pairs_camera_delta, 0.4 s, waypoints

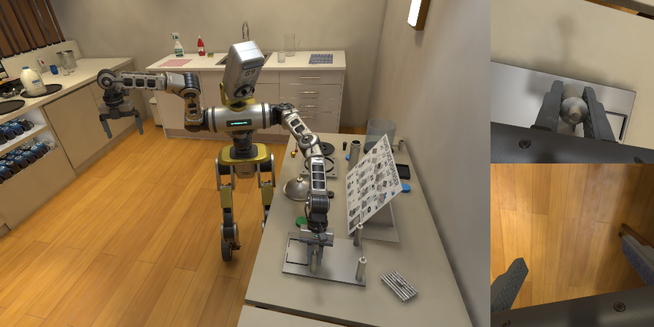R -463 -118 1115, 8 83 55, 99 -12 4, 110. L 242 338 1010, -1 97 24, -97 -8 25, 23. Base. Camera 941, -8 -83 -55

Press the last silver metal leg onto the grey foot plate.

R: position x=+1 y=+1 z=-1 rotation rx=+0.1 ry=+0.0 rz=+0.0 | L: position x=+2 y=+16 z=+11 rotation rx=+0.0 ry=+0.0 rz=-0.1 grip=-23 | base forward=+0 left=+0 turn_left=+0.0
